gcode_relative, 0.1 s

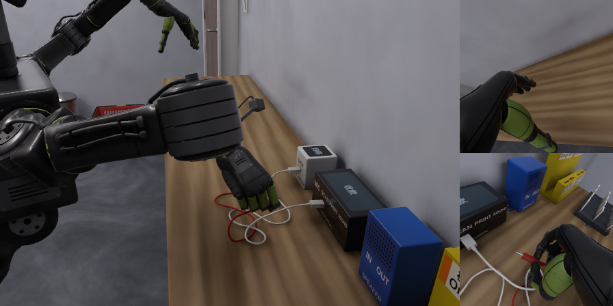R 415 -335 74, 32 -2 -95, -6 -100 0, 0, tips 18 35 106, 20 54 108, 6 45 62, -10 43 56, -22 42 51. L 516 270 287, 0 0 -100, -100 0 0, 96, tips 15 12 123, 21 -106 124, 4 -106 125, -13 -107 122, -28 -104 102. Base. Camera 11 -864 512, 47 77 -43, 85 -52 0

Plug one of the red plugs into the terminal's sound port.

T1 G91 G1 X4.0 Y-19.8 Z-7.5 A0.0 B-0.3 C-4.5 S0.0
